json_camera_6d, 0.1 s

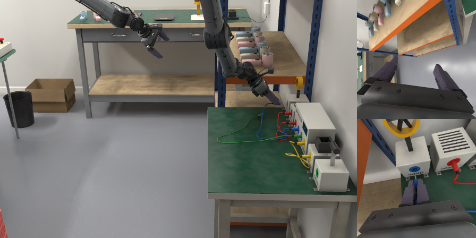R 451 -85 1987, 72 65 25, -7 42 -90, 11. L -79 -356 2126, 59 45 67, -31 89 -33, 94. Base. Camera 833, -2 -91 -42
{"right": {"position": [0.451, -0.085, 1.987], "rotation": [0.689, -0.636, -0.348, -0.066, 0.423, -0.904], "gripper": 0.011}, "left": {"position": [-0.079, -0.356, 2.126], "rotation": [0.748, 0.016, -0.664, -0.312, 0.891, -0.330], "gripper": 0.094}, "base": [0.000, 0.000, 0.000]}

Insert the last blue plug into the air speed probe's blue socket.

{"right": {"position": [0.456, -0.085, 1.987], "rotation": [0.689, -0.637, -0.347, -0.062, 0.424, -0.903], "gripper": 0.000}, "left": {"position": [-0.079, -0.356, 2.126], "rotation": [0.748, 0.017, -0.664, -0.312, 0.891, -0.330], "gripper": 0.094}, "base": [0.000, 0.000, 0.000]}
